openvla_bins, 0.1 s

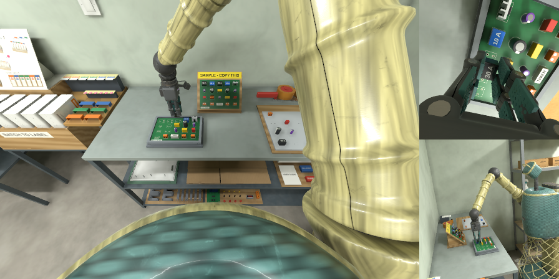R -167 -142 731, 1 65 76, 1 76 -65, 21. Base. Camera 554, 0 -65 -76

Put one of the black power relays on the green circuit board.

128 130 130 128 128 128 1 128 128 128
